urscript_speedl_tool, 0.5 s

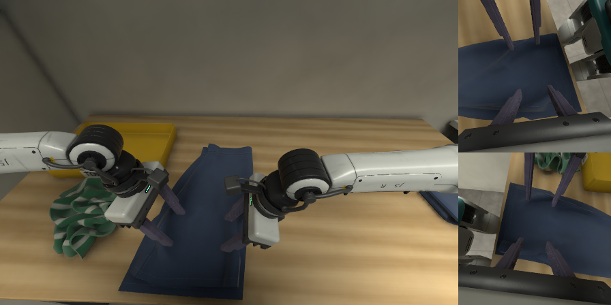R -1 443 174, -42 91 4, 10 0 100, 61. L -140 444 190, 26 96 -6, -18 -2 -98, 69. Base. Head 6 45. Camera 1314, 0 70 71, 100 0 0

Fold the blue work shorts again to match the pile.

speedl(in_tool([-0.028, 0.126, -0.028, 0.01, 0.00, 0.03]), a=5) # right
rq_move(125) # right
speedl(in_tool([0.036, -0.129, -0.006, 0.00, 0.11, -0.03]), a=5) # left
rq_move(112) # left
set_base([0.000, 0.000, 0.000])
set_head([0.00, 0.00])
